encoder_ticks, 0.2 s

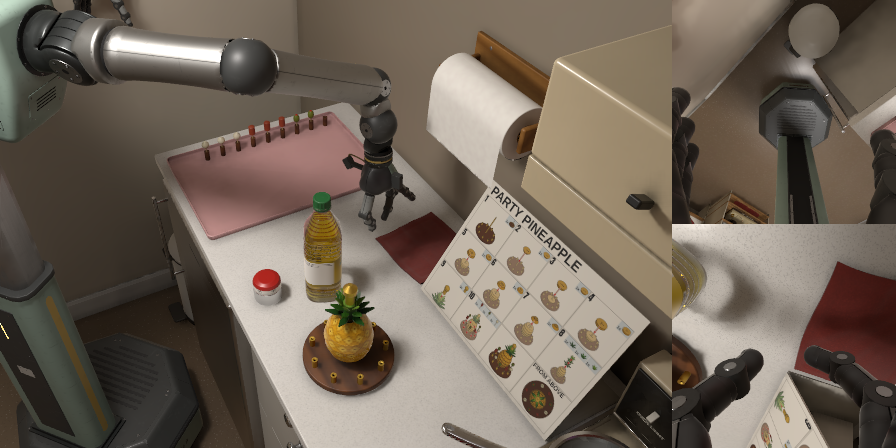R joints 23 98 -55 68 -66 12 83, 243 -786 134, -10 -9 -99, 96 -28 -8, 30, tips 0 -25 145, 23 101 130, 0 23 147, -23 103 129. L joints 123 19 -125 92 -66 30 -110, 570 126 309, 0 0 -100, 0 -100 0, 126, tips 0 76 145, 23 -74 147, 0 -74 147, -23 -74 147. Torso joints 920. Base. Camera -794 -1083 1113, 68 26 -68, 36 -93 0
2309,3165,1418,2826,1300,2180,2990,30,0,-25,145,23,101,130,0,23,147,-23,103,129,3445,2267,630,3097,1295,2388,794,126,0,76,145,23,-74,147,0,-74,147,-23,-74,147,920,0,0,2048

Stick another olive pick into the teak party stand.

2360,3163,1412,2919,1315,2117,2897,30,0,-25,145,23,103,129,0,23,147,-23,103,129,3445,2266,630,3096,1295,2388,794,126,0,76,145,23,-74,147,0,-74,147,-23,-74,147,920,0,0,2048
